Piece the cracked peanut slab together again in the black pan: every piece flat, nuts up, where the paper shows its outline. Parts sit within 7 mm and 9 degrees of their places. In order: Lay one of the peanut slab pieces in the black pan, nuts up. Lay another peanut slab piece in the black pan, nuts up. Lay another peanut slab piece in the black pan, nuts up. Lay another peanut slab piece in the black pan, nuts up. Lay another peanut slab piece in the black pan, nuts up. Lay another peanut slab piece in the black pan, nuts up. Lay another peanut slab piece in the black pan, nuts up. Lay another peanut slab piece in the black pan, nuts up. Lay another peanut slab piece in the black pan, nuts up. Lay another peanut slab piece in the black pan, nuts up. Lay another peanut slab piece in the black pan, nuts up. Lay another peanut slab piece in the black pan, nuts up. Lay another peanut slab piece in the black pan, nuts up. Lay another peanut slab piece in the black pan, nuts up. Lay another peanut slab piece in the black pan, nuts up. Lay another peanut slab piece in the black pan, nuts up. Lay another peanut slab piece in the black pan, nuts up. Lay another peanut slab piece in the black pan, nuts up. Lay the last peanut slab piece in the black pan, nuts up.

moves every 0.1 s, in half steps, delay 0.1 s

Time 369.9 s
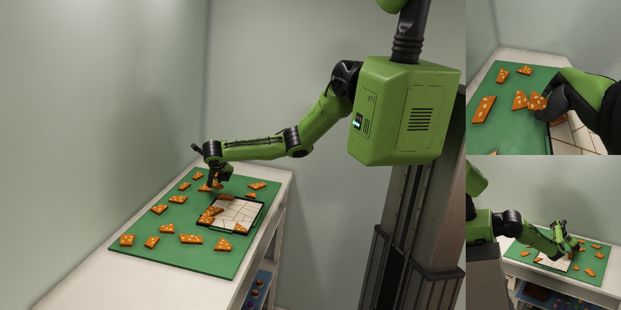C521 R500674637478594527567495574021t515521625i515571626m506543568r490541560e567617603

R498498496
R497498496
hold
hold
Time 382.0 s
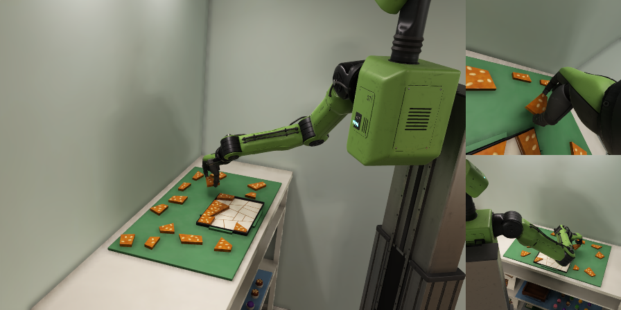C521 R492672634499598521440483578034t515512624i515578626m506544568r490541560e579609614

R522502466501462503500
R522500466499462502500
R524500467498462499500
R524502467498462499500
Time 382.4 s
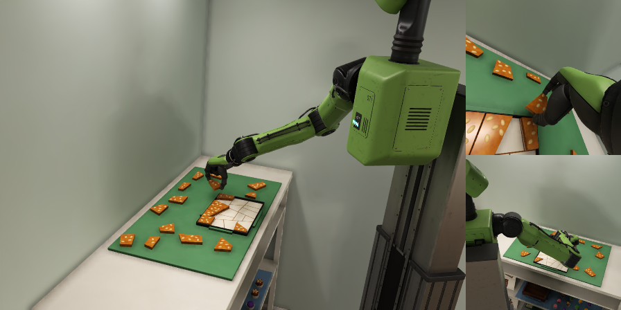C521 R496672627492598521420482558034t515512624i515578626m506544568r490541560e587601621

R524502467497462498500
R526500467496462495500
R527498465496462495500
R524498467494464494500
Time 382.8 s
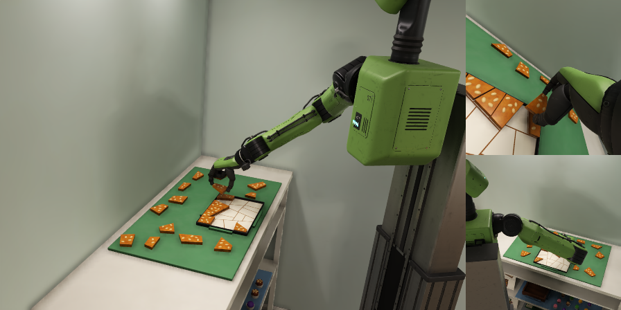C521 R501672620490598516407485533034t515512624i515578626m506544568r490541560e589590627

R517498480496478495500
hold
hold
R500500500500500500500
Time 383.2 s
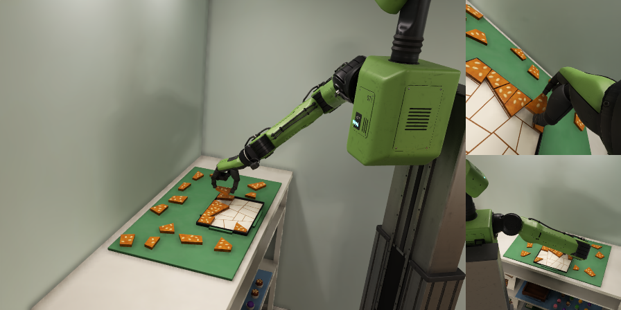C521 R503672617490599513404487523034t515512624i515578626m506544568r490541560e588585630

hold
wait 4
R504528500
R507552500
R506552497
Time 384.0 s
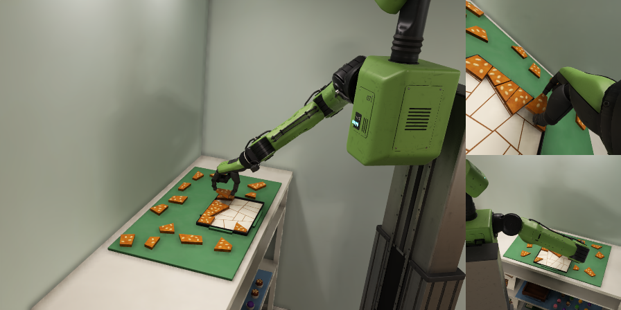C521 R504677617490599513404487524034t515512624i515578626m506544568r490541560e592593626

R501536498
R494518499502500501500
R490504501
hold
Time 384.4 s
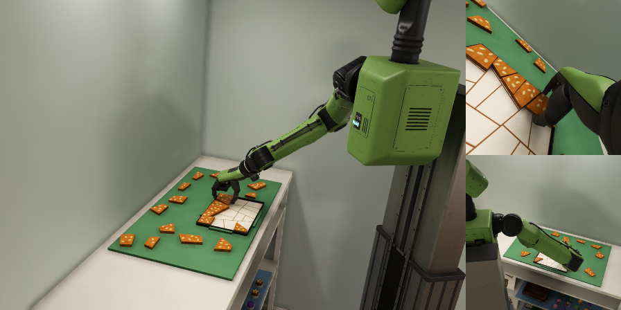C521 R504682617490599514404487523034t514512624i515577626m506544568r490541560e594600621

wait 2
Rt501502500i500497500
Rt499500500i500499500
Rt500498500i500501500
R497496501t500497500i500503500
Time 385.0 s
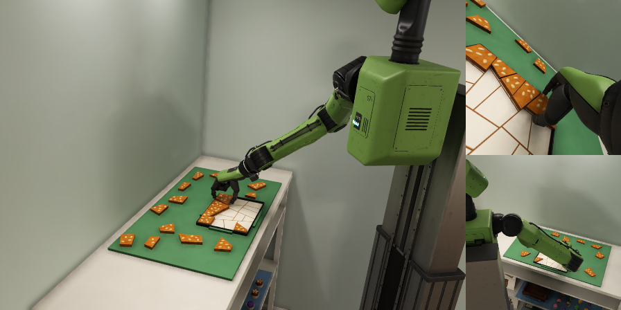C521 R503682617490599514404487523035t514511624i515578626m506544568r490541560e594600621

R499480502t500496500i500504500
R499462502t500495500i500507500m500500502r500500502
R498454499t500499500m500500504r500499504
R499454497501500498500t501500500m500500505r500499505
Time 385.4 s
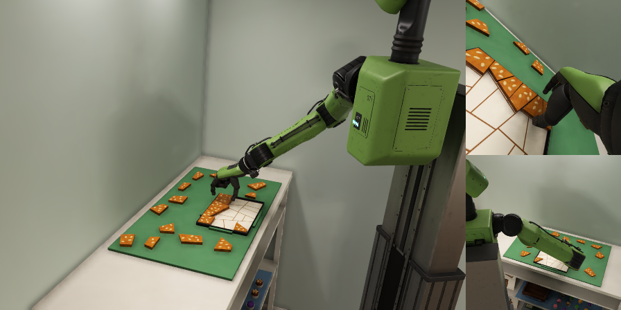C521 R503677617490599514404487523042t514507624i515584626m506544569r490541561e591592627

R501472498m500500504
Rr500500502
R501498498
Rm500500501r500500501
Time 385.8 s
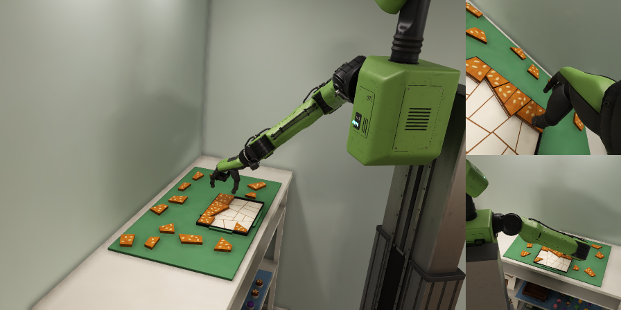C521 R503672617490599514404487523043t515507624i515586626m506544573r490540565e588586629

hold
hold
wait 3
B500500504
B500500513
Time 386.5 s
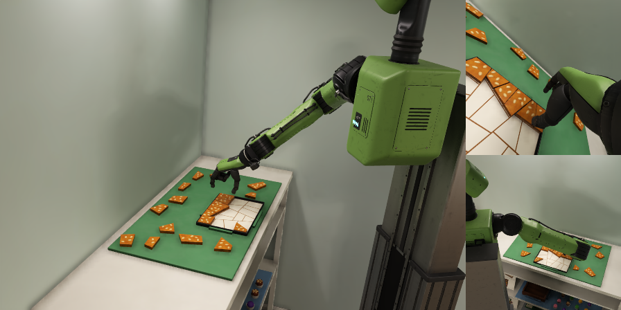C521 R503672617490599514404487523043t515507624i515586626m506544574r490540566e588586629

B500500527
B500500541
R498500496 B500500553
B500500562
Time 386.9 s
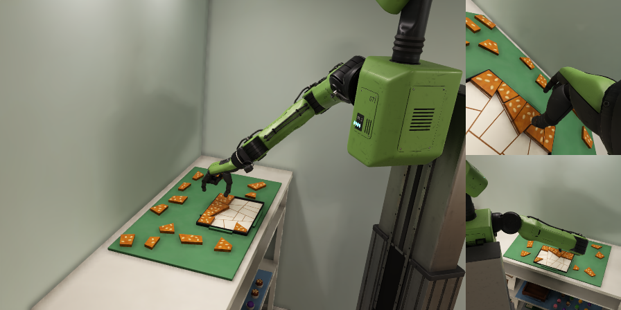C521 R494672606489599513402487514043t515507624i515586626m506544574r490540566e580586627

R500500497500498500500 B500500569
B500500574
B500500575
B500500572
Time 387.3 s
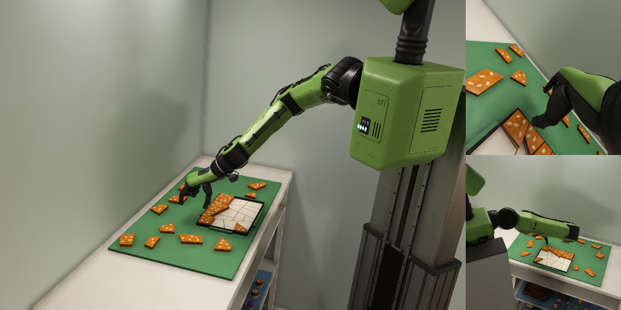C521 R475672575486599510401487490043t515507624i515586626m506544574r490540566e552586614

B500500568
B500500561
B500500551
B500500539
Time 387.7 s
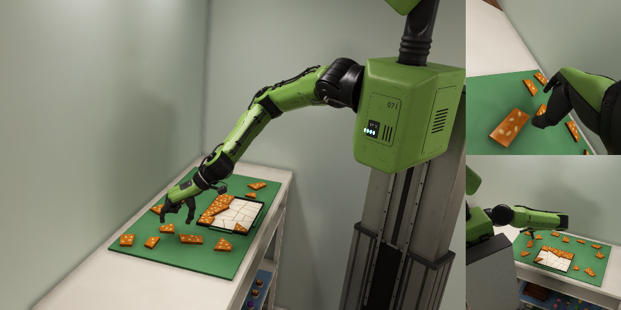C521 R466672548485599507405487472043t515507624i515586626m506544574r490540566e534586601

B500500526
R499500503 B500500512
R500500504500502500500
hold
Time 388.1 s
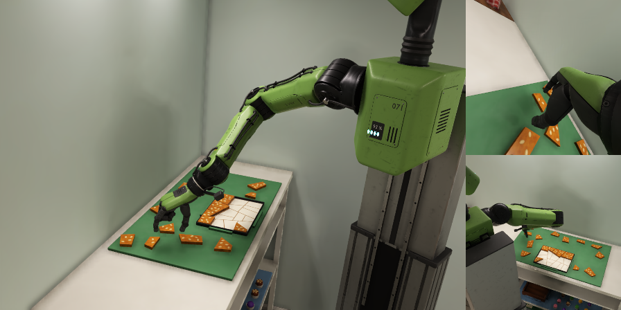C521 R464672541484599507406487467043t515507624i515586626m506544574r490540566e529586597

hold
hold
hold
R479504529507488501500t500497500i501504500
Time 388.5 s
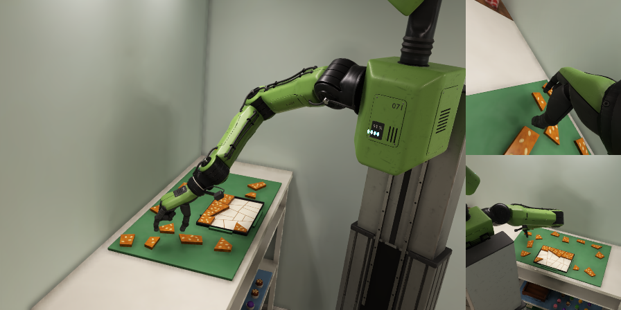C521 R464672541484599507406487468043t515507624i515586626m506544574r490540566e530586597

R460508557514474502500
R451506570516470501500t500497500
R452504572516470501500
R458504576516470501500
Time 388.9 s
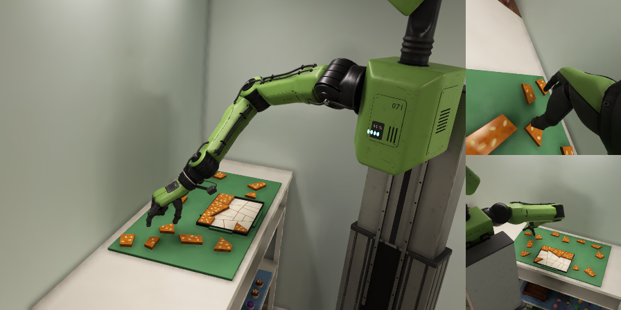C521 R455673556481597514415491448047t515504624i516590626m506544574r490540566e524577597

R465502581515470499500
R473502584513472500500
R480502587512472501500
R488504590510474502500
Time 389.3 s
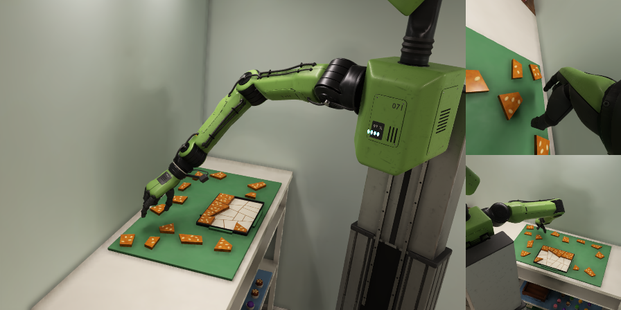C521 R448674574477596519429497430048t515504624i516590626m506544574r490540566e522574597

R497502594508474503500
R506502596507474505500
R514500587508476507500
R510500554
